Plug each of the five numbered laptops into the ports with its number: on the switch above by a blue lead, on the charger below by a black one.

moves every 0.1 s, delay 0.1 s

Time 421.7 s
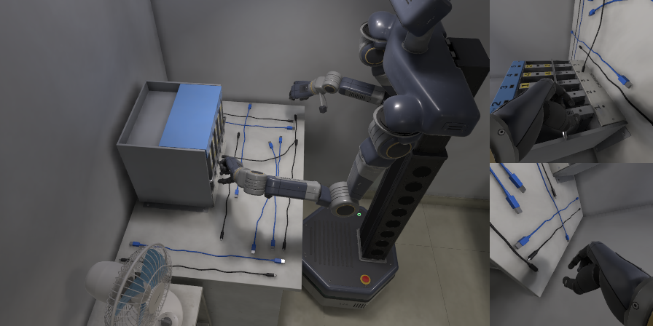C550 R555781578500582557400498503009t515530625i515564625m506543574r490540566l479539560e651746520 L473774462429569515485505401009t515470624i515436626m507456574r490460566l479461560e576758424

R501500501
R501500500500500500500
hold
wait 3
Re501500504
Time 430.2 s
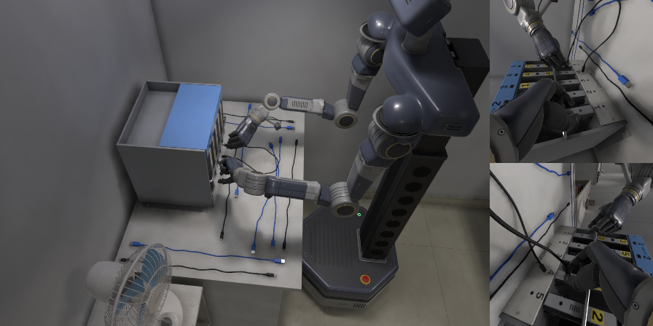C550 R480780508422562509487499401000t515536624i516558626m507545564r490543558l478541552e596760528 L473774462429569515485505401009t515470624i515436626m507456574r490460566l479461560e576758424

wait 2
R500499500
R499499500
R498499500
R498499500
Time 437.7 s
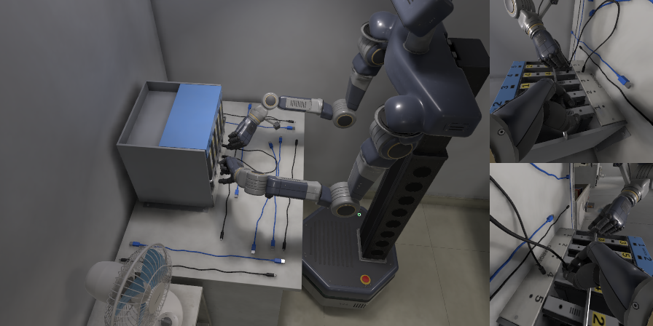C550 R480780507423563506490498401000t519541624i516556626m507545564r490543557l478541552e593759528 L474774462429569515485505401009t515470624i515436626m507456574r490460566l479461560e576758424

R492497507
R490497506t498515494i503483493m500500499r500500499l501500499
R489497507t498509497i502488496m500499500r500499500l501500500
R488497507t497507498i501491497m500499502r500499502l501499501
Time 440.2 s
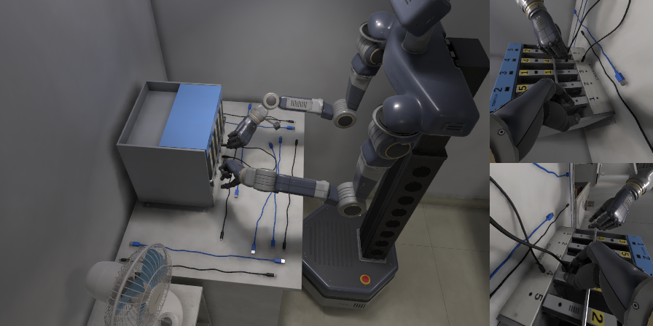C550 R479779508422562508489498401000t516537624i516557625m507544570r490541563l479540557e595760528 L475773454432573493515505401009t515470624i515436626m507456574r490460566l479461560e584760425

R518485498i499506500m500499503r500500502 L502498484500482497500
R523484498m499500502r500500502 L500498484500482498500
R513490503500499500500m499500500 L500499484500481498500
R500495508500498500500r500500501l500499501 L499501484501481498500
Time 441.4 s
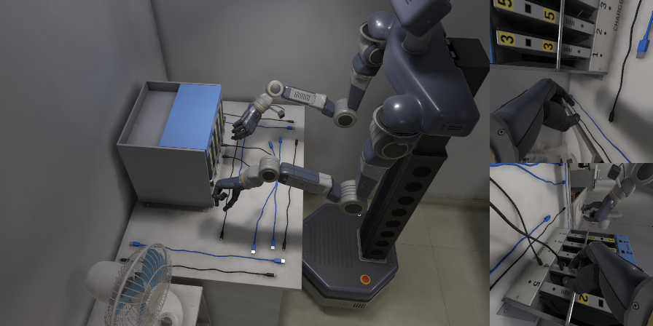C550 R484772515422563504492497400009t514529625i515564625m506544574r490540566l478539560e596760529 L474776431465579451583503445009t515470624i515436626m507456574r490460566l479461560e584760427

R500504510499500499500 L497507484501481499500
R500506510 L497507485501481500500
R500508509499499499500 L498506486501483500500
R501510509 L499505489501486499500
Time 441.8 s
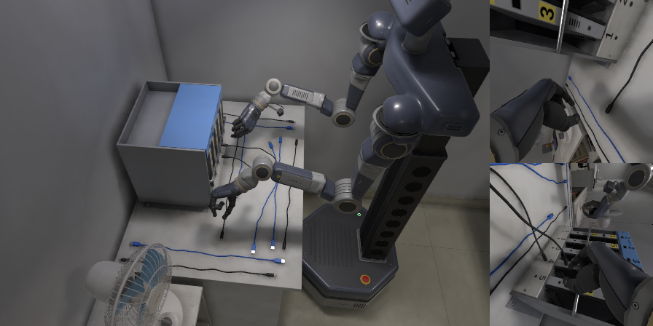C550 R484775520423564504492496400009t514529625i515564625m506544574r490540566l478539560e595759529 L473780424481581445596502471009t515470624i515436626m507456574r490460566l479461560e580759428

R501512509500500499500 L499504492500490500500
R500513509500500499500 L500503494500493500500
R499514507500500499500 L501501497500496500500
R499516506500500498500 L501499499
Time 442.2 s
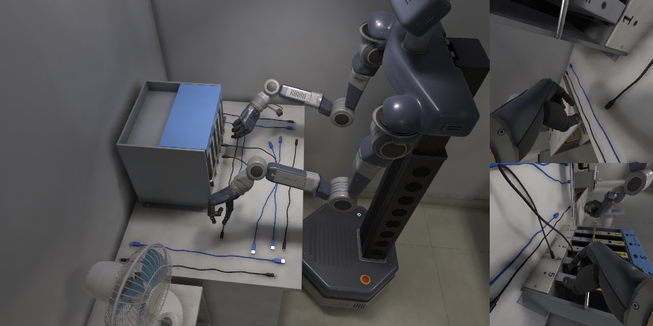C550 R484780524424565503493496400009t514529625i515564625m506544574r490540566l478539560e594759530 L472782420491582443599502487009t515470624i515436626m507456574r490460566l479461560e576758429

R498517504499500498500
R497517502
R496515500500500499500
R496513499500500499500
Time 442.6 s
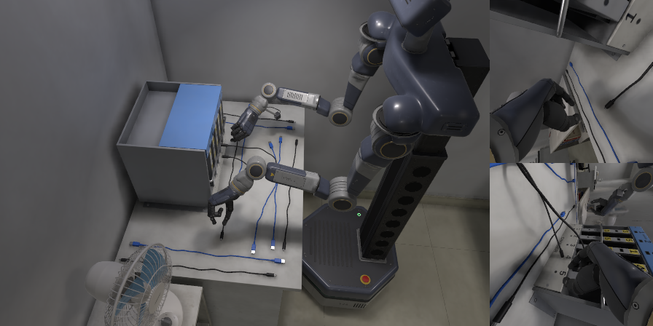C550 R482788525426567502493495400009t514529625i515564625m506544574r490540566l478539560e592759530 L472782419492581443599502488009t515470624i515436626m507456574r490460566l479461560e576758429

R497510498500500499500
R498506498500500499500
R499502498
hold
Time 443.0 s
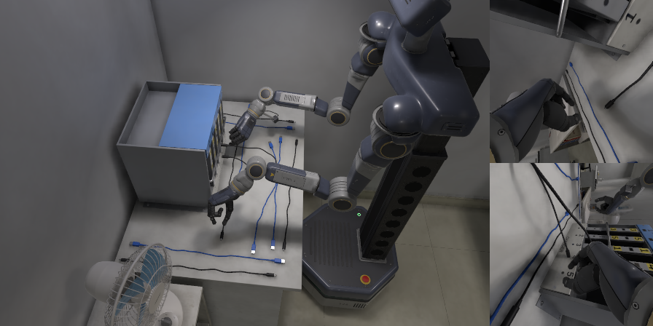C550 R480793525427568502493495400009t514529625i515564625m506544574r490540566l478539560e590759530 L472782419492581443599502488009t515470624i515436626m507456574r490460566l479461560e576758429

hold
hold
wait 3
L501513503494500501500
L502528507488501501500
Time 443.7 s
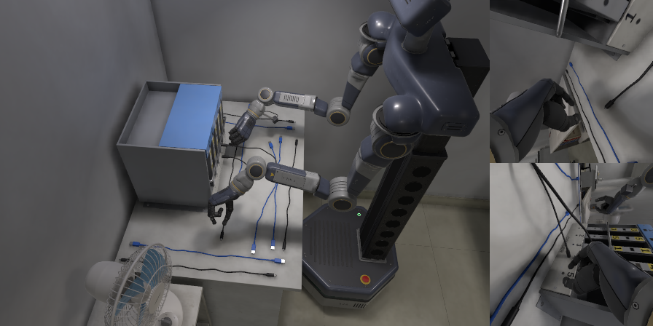C550 R480793525427568502493495400009t514529625i515564625m506544574r490540566l478539560e590758530 L472782419491581442599502489009t515470624i515436626m507456574r490460566l479461560e576758429

L503533509486501502500
L502532508486501502500
L502531507487501502500
L502529506488500502500
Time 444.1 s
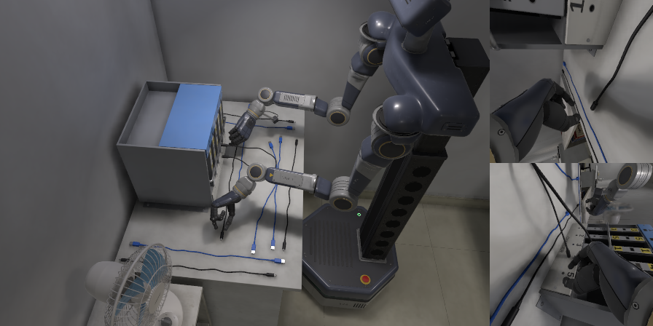C550 R480793525427568502493495400009t514529625i515564625m506544574r490540566l478539560e590758530 L473798423489565424599502487009t515470624i515436626m507456574r490460566l479461560e578758430

L502524504493500501500
L501518501
L501513500500500500500
L501510500
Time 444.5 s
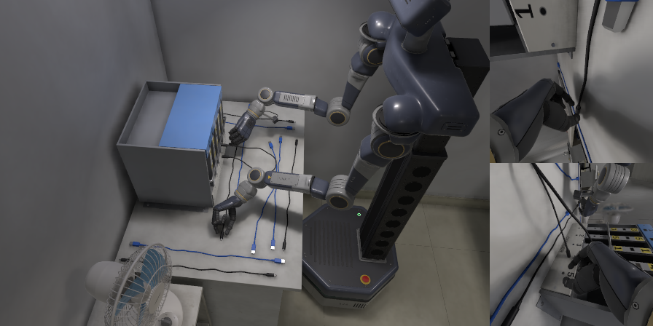C550 R480793525427568502493495400009t514529625i515564625m506544574r490540566l478539560e590758530 L473806424488559420599502487009t515470624i515436626m507456574r490460566l479461560e576758431

hold
hold
Lt501495500i500505500
Li501505500
L502502499500500500500t501494500i501506500
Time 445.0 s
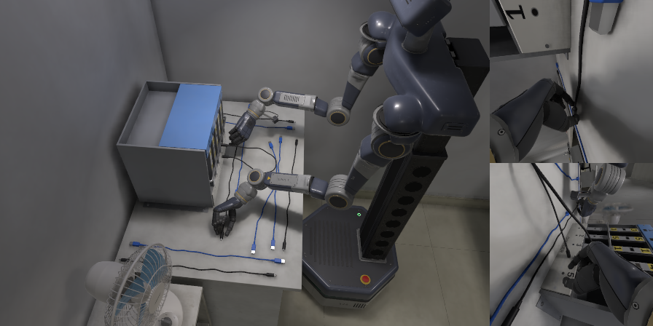C550 R480793525427568502493495400009t514529625i515564625m506544574r490540566l478539560e590758530 L473808424488559420599502487009t514470624i515436626m507456574r490460566l479461560e575758431

L502502499t501495500i501508499
Lt501495500i501508499
Lt501495500i501509499
Lt501497499i501506498
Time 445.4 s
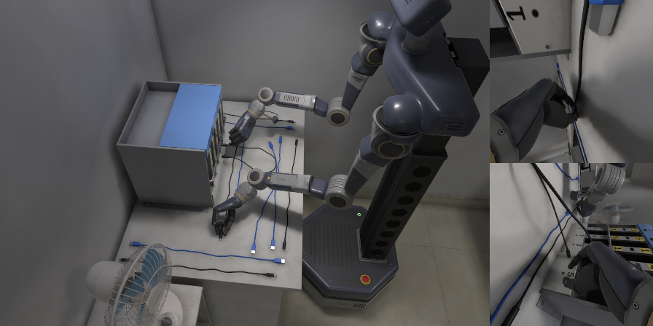C550 R480793525427568502493495400009t514529625i515564625m506544574r490540566l478539560e590758530 L473808424487559420599502486001t514464625i515440627m507456574r490460566l479461560e575758431

Lt502493497i502510496m500500499r500499498l500500499
Lt502489496i503514495m500500497r500500497l500500497
Lt502488496l501500497
Li502514495m500500497r500500497
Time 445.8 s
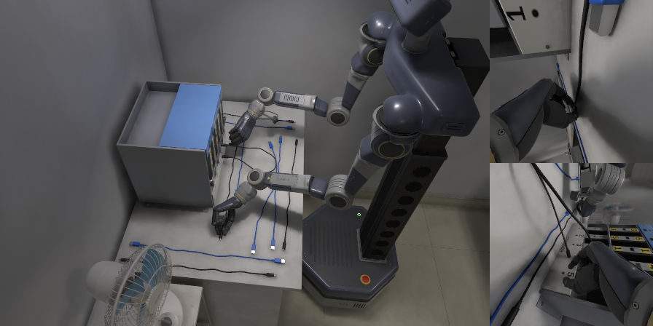C550 R480793525427568502493495400009t514529625i515564625m506544574r490540566l478539560e590758530 L472808424487559420599503486000t515463624i516441626m507456573r490460564l479461558e575758431

Lm500500497r500500497l501499497
L503501498m500500497
L503498498m500500497r500500497l500500498
L502494499m500500497r500500497l500500498
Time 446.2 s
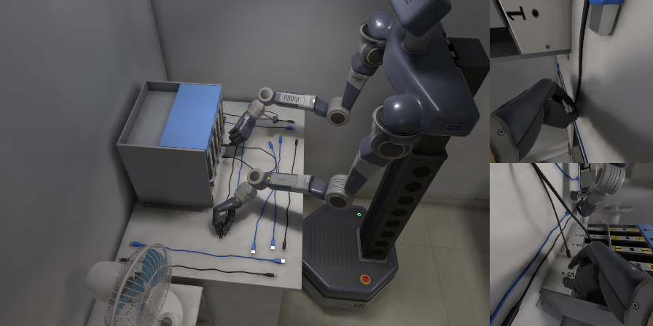C550 R480793525427568502493495400009t514529625i515564625m506544574r490540566l478539560e590758530 L473808424488559420599502486000t515463624i516442626m507456569r490460561l479460555e575758431

L501487499t501492498i502509497m500500497l500500498
L501484500t500495498i501506498m500500497r500499498l500499499
L501489500m500500499r499498500
hold
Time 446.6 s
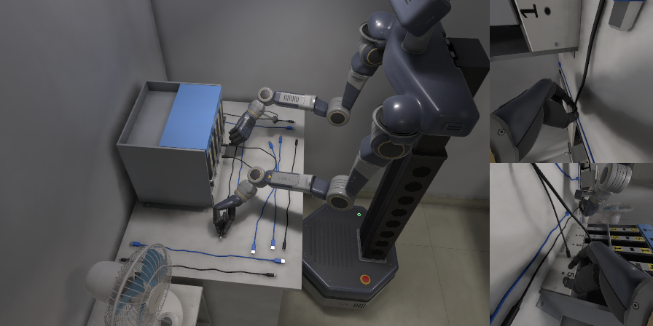C550 R480793525427568502493495400009t514529625i515564625m506544574r490540566l478539560e590758530 L473803424488559420599502487000t515464625i516442626m507456565r490460558l479460553e576758431

Lm500500501l500500501
hold
L501498500500501500500
L503495503500505500500
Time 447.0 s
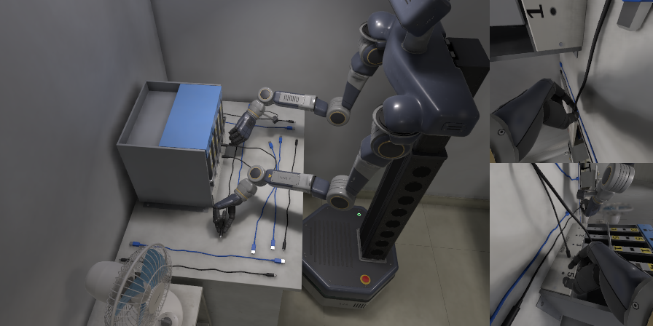C550 R480793525427568502493495400009t514529625i515564625m506544574r490540566l478539560e590758530 L473803424488559420599502486000t515464624i516442626m507456566r490459559l478460553e576758431

L505491506501509500500
R502499500 L507488510502514500500
R503500500 L508487513502517499500
L510488514502518499500
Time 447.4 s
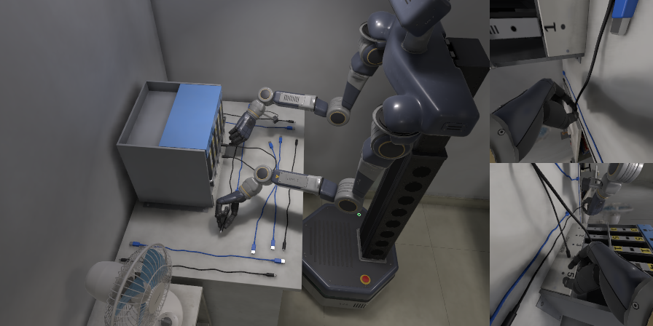C550 R481793525427568502493495400009t514529625i515564625m506544574r490540566l478539560e590759530 L475798428473561426594501467000t514464624i516442626m507456566r490458559l478460553e586760428

L510489515501519500500
R501500500 L510491517501519500500
L511493518501519499500
R502500500 L511496519501518499500
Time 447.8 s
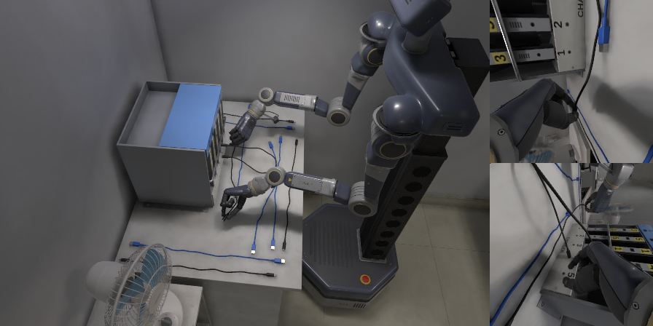C550 R481793525427568502493495400009t514529625i515564625m506544574r490540566l478539560e591759530 L478794435455563436583502444000t514464624i516442626m507456566r490458559l478460553e594761426

L511497521501518500500
R501500499 L510498523500519500500
L510499524500519500500
R501501499 L509500525500519501500
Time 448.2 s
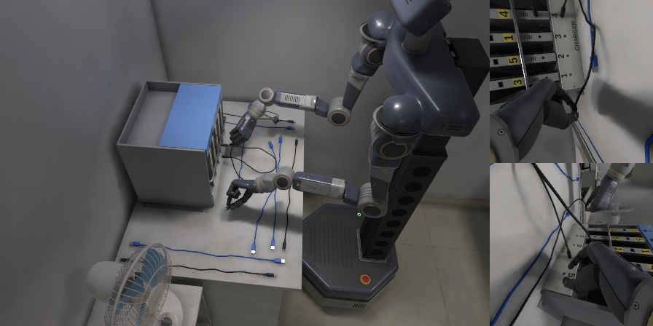C550 R481793525427568502493495400009t514529625i515564625m506544574r490540566l478539560e591759530 L482793446440563452563501423000t514464624i516442626m507456566r490458559l478460553e601760425

L508500526500519501500t501493498m500500501r500500501
L507501527500519500500
R500500500 L505502528500519500500
R500500499500499499500 L502503528499519501500
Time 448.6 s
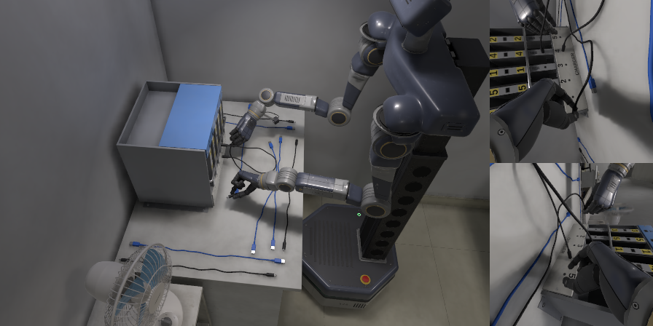C550 R481794524427568502493495400009t514529625i515564625m506544574r490540566l478539560e591759530 L485794458428563471539502408000t514464624i516442626m507456566r490459560l478460554e603760424

R500500499 L500502528499519501500
L498503527500519501500
R500500500 L495504525500519501500
R500500499 L493505520500518501500r500500499
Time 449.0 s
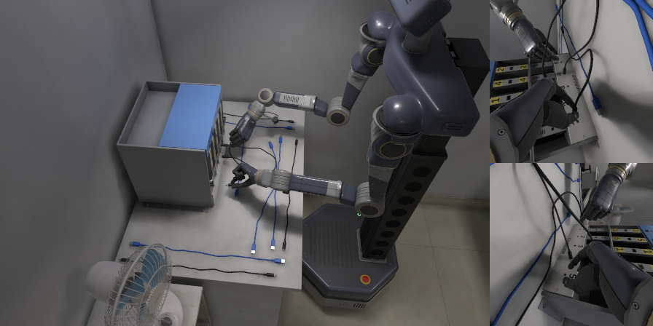C550 R481794524428569501494495400009t514529625i515564625m506544574r490540566l478539560e590758530 L484796471422561492511501401000t514464624i516442626m507456567r490459560l478460554e599761425

R500500499 L491506515501515501500
R500500499 L492506510501511501500
R500499499 L495504506500508501500
L498502503
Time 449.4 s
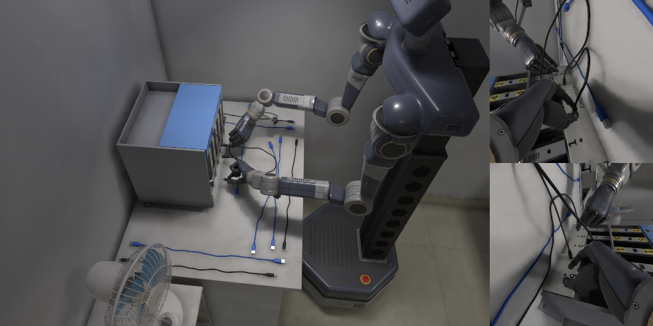C550 R480795524428569501493495400009t514529625i515564625m506544574r490540566l478539560e590758530 L480798478421560509490502400000t514464624i516442626m507456567r490459559l478460554e590760427

L500500501500501500500
hold
hold
hold
